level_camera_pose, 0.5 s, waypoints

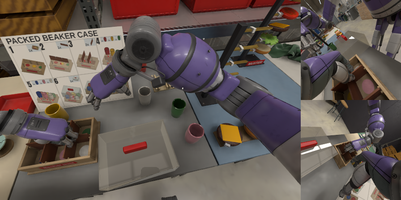R -119 330 248, -11 94 32, -89 5 -45, 89, tips 19 -3 126, 24 106 124, 6 97 126, -10 40 64. L -274 428 135, 1 100 2, -100 1 -8, 0, tips 15 -40 124, 23 -55 125, 4 -53 125, -10 -43 56. Base. Head -10 54. Camera 498, 0 81 59, 100 0 0
R470583312489594532411505455089t500500500i500500500m500500500r500500500 L431607284501600502400501492000t500500500i500500500m500500500r500500500 B500500500 E500500

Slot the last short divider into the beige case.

R472582315489594532411505454083t496503499i500489501m501497499r500501502 L431608284t505467483i497515493m501515491
